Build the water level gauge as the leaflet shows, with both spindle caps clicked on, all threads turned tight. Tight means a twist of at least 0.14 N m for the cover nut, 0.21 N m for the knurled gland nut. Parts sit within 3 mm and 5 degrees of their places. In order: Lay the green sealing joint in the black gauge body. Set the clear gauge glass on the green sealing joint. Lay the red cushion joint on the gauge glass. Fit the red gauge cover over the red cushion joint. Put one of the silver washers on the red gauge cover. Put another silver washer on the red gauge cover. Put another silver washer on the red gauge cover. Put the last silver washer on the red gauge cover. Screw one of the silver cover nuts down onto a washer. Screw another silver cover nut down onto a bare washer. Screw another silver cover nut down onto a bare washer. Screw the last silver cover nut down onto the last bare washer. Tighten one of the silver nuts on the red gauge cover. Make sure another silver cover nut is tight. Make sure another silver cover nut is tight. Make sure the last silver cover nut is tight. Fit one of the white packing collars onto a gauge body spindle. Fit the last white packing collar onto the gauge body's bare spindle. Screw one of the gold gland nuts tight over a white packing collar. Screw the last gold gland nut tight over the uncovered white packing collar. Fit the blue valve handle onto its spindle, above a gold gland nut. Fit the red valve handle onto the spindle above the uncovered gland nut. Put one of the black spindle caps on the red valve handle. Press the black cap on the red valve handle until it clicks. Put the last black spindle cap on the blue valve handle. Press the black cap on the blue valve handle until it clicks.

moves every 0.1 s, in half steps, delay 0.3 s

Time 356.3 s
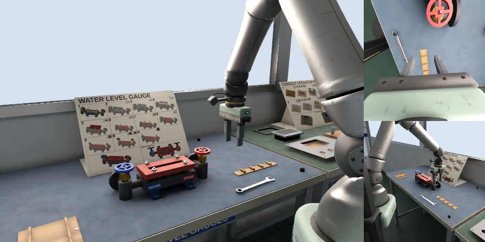C514 R549575467500600500449500586051e558459397

R622520513500466498495
R620520515500466498500
R618522513500466500496
R610524512500470500500
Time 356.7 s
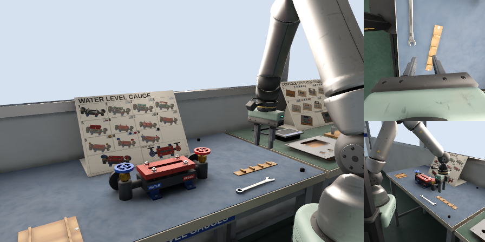C514 R576579470499600500428500570041e569459403

R595526511500474500500
R563530506500482500500
R532528503502490498500
R512516501502496498500
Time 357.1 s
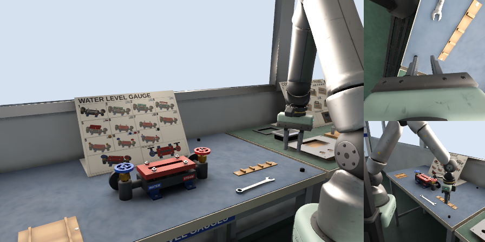C514 R602584473500600500413500550032e580463412

hold
hold
hold
hold
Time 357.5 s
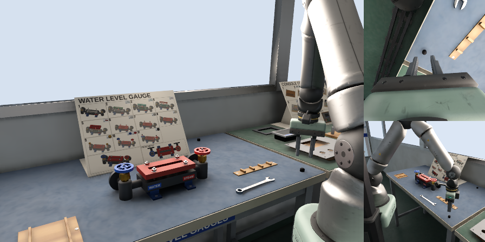C514 R612590473500600500409500541032e585466416

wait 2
R500518502
R500538502
R498552502
R498554500
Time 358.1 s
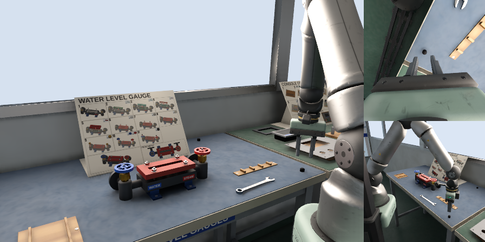C514 R612590474500600500409500542032e585466416

R500544500
R500528500
hold
hold
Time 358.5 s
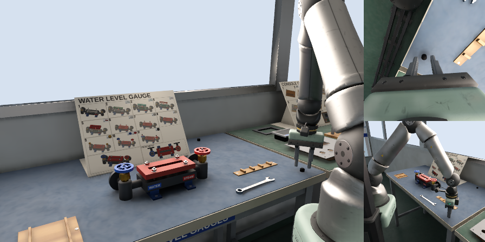C514 R611601474500600500409500542032e586471423

R500500500500500500476
hold
hold
hold
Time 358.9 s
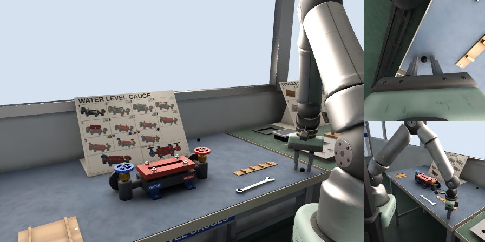C514 R612603474500600500409500542032e587473425

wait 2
R488480499
R472462497
R441452491
R409454490
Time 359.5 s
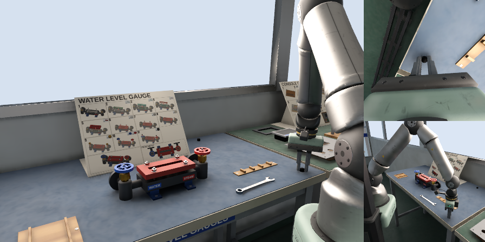C514 R612603474500600500409500542015e587473425

R390456488
R384460486
R382462487
R382464487
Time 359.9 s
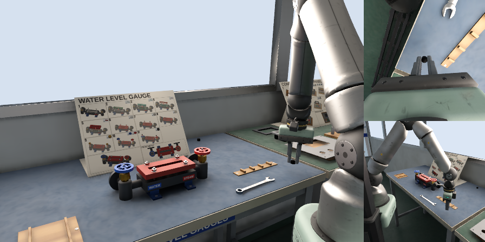C514 R599594472500600500409500542015e579466417

R380464487
R381464489
R382464489
R382464487e473494472
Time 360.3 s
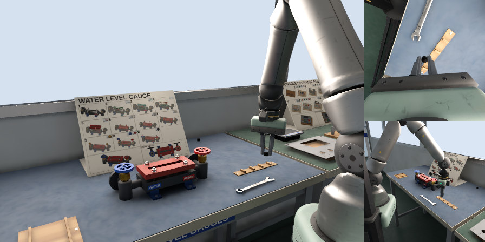C514 R573585470500600500409500542015e567462406

R382464487
R384466488
R392474488
R409484490
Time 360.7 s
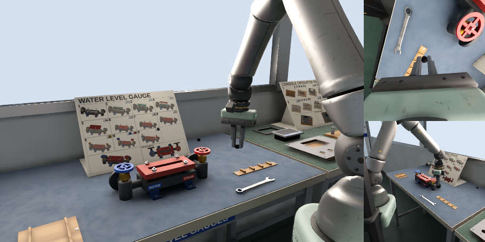C514 R546577467500600500409500542015e559460399

R439502493
R470514497
R490512499
hold
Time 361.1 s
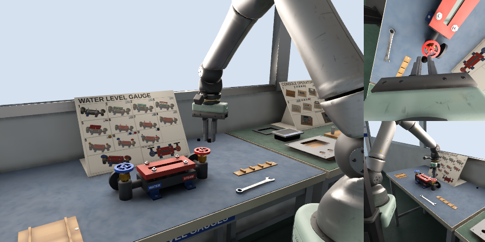C514 R523571464501600500409500542015e552461396

R500500500500498500500
hold
hold
hold
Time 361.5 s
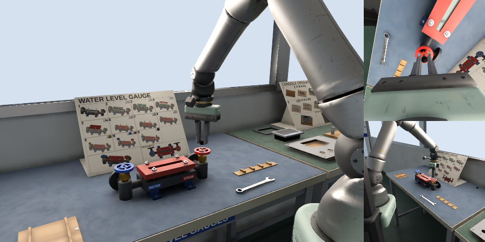C514 R519573464500600500409500542015e550462396

hold
R500512500
R502524500
R502526498
R500520498
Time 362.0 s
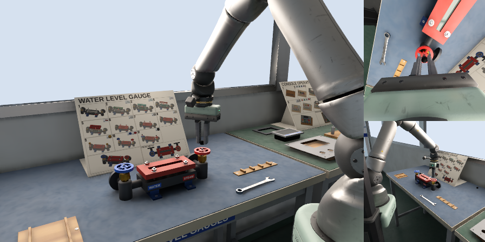C514 R519573464500600500409500541015e550462396

hold
R500504500
hold
hold
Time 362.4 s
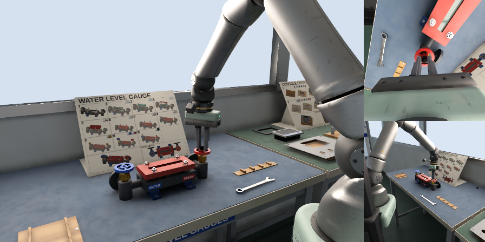C514 R519578463500600500409500541015e548464398

R500502500500500500510
R500502500500500500509
R500502500
hold
R500490500
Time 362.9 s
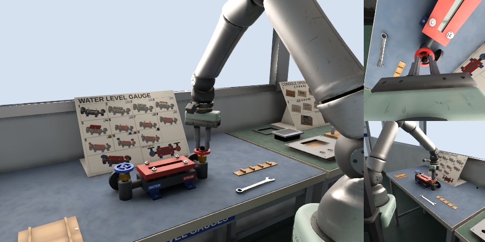C514 R519578463500600500409500541025e548464398

R500476500
R500474500500500500476
hold
R500498500
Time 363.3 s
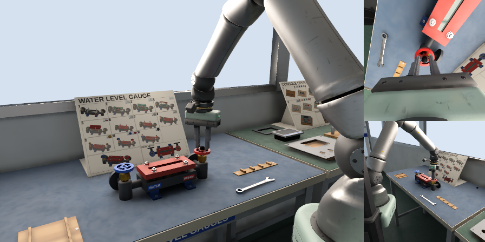C514 R519577463500600500409500541024e548464398

hold
R500504500
R500510500
R500512500
hold
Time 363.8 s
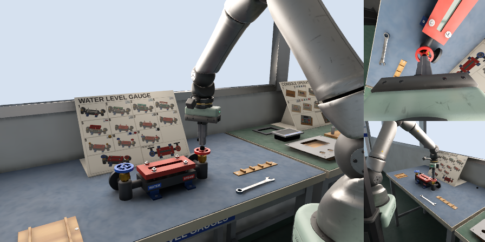C514 R519574463500600500409500541000e549463397

hold
R500512500
R500520500
R500526500
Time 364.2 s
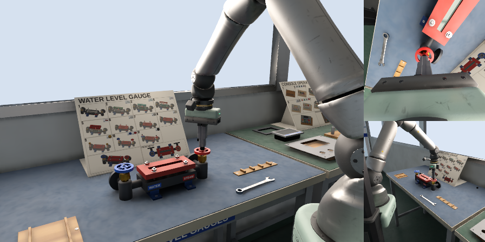C514 R519576463500600500409500541000e549463397

R500532500
R500534500
R500530500
R500518500
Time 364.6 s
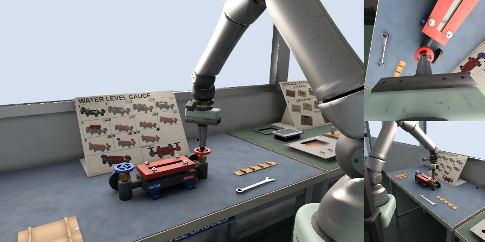C514 R519576464500600501409499541000e549463398

R500506500
R500504500
R500502500
hold
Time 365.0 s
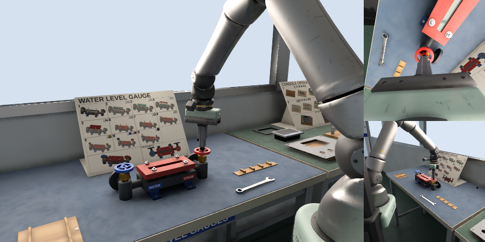C514 R519576464500600500409500541000e549463398

hold
R501484506
R501466516502498500510
R502462544508494497507
R503472576512490495506
R505492600516486495500
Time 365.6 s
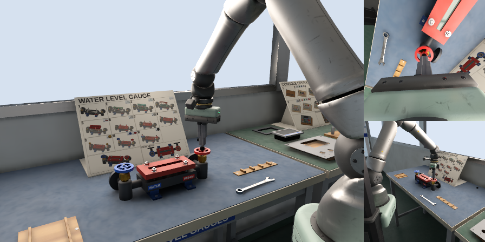C514 R519574464500600500409500541000e549463397

R506508614520484494505
R505516618520484494500
R505522620520482494503
R507522620522482496500
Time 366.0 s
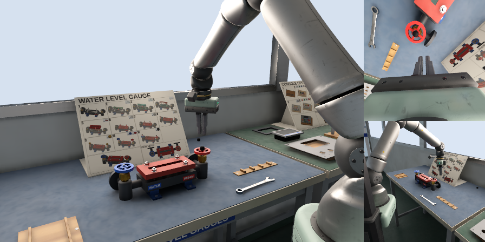C514 R520569482503599510405500533012e548466401

R505522618522484496504
R503522618522484496500
R503522620522482498505
R505522620522482498500
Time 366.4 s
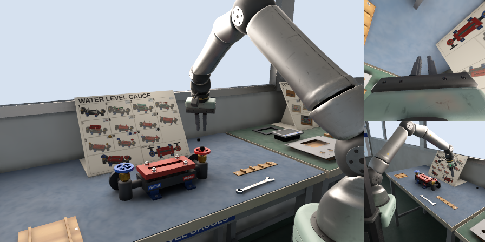C514 R521573509505597525402500520019e543477414

R505522620522484498503
R501522618522484500500
R500524616520484502503
R502526606518484502500
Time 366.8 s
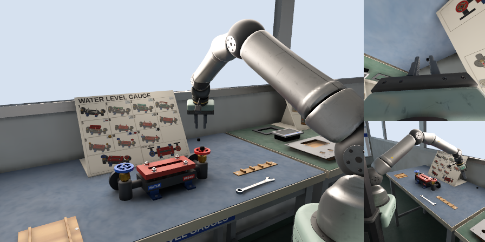C514 R522578535503591540400501507027e543491428

R502530590516486501500
R501530558512492501500
R499528530508496501500
R497514512
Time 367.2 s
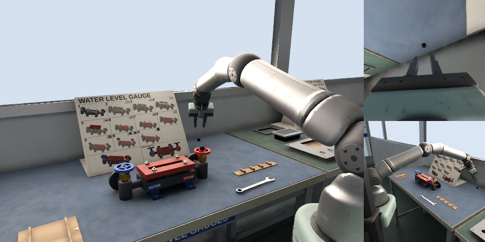C514 R523584559498585552400500495030e548511442

R500506504
hold
hold
hold
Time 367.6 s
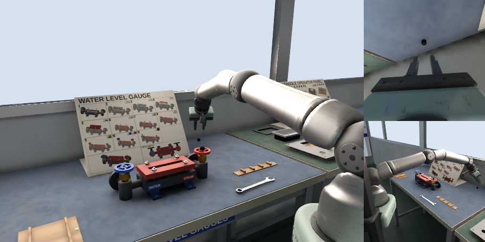C514 R523588565496583556400500492030e550523447

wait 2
R498518500496492500500
R498538500494486501500
R500552502494488499500
R498552500494490499500
R498546500
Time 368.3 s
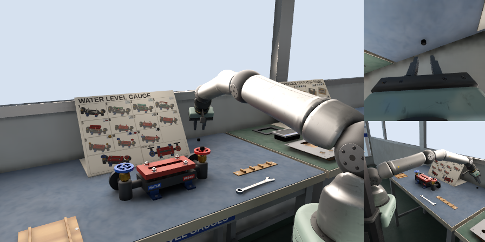C514 R522589565494583555400500490030e551524447

R498528500500498500500
R498512500
hold
hold
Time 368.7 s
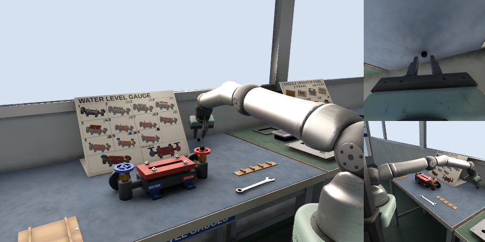C514 R522600565491585551401500483030e553534450

R502500500500500500478
hold
hold
hold
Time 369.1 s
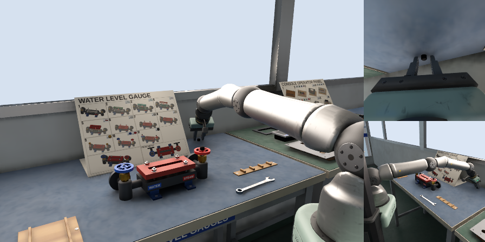C514 R522602565491585552402500483030e553535450

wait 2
R500478500
R500450498
R497418492
R494402480
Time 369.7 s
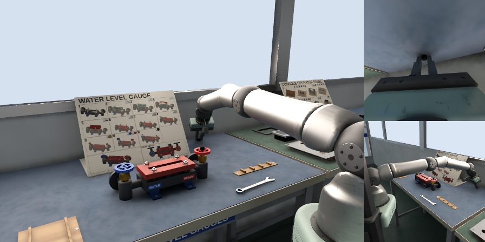C514 R522602565491585552402500483015e553535450

R488402457
R482416433
R481444427
R484474435
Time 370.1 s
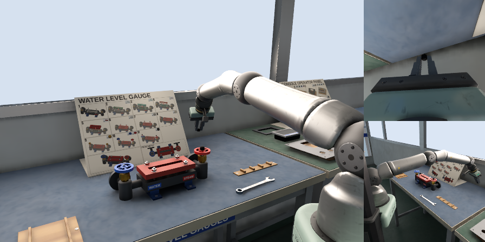C514 R521586563491585552402500483015e553521447

R490494453
R491498467
R488498457
R482498435
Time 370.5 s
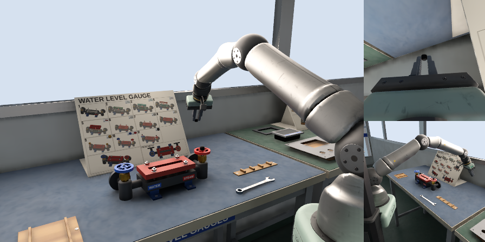C514 R518573549491585552402500483015e549497436

R474496412
R466496395
R464494385
R462494385
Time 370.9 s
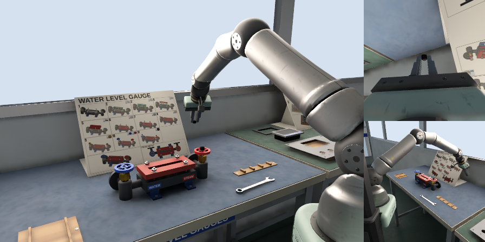C514 R515572538491585552402500482015e546488428

R458496385
R456496386
R454494388
R450496390
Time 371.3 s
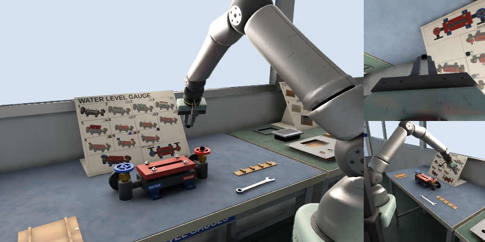C514 R507571514491585552402500482015e541475411

R448496390
R446494390
R442494393
R438494395e485494427
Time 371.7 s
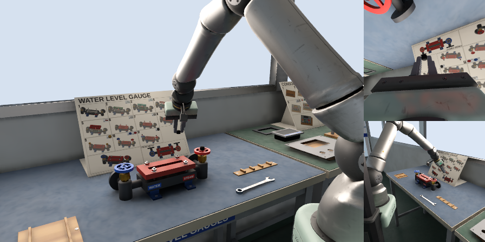C514 R496570488491585552402500482015e535468391

R437496397
R435494397
R429496400
R427496404
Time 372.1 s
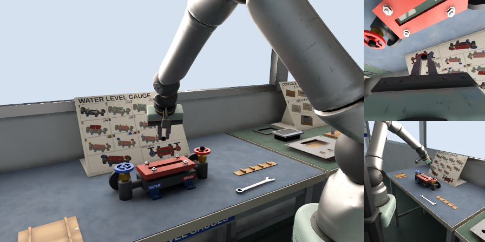C514 R483569464491585552402500482015e531466373

R432500412
R441508423
R461518449
R480524476
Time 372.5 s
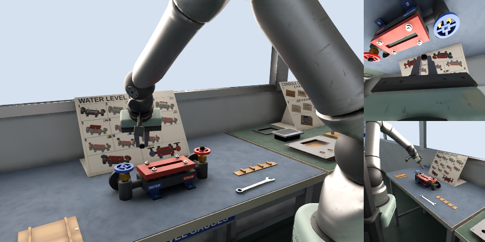C514 R468568442491585552402500483015e527468358

R491516493
hold
hold
hold
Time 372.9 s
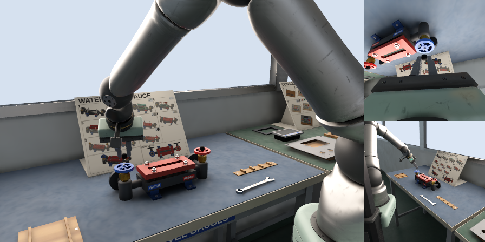C514 R459571430491585552402500483015e523472351

hold
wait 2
R500512500
R500524498
R500526500
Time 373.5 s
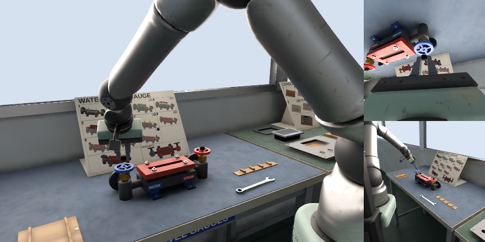C514 R459572430491585551402500483015e522472351

R502520500
R500510500
hold
R500502500
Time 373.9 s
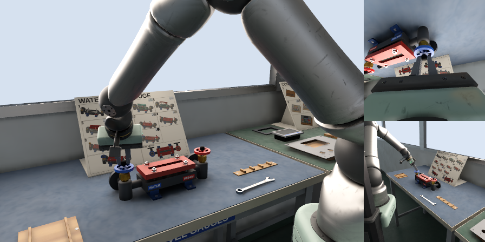C514 R459576430491585552402500483015e520474351

hold
R500502500500500500510
R500502500500500500509
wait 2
R500500500496500500500
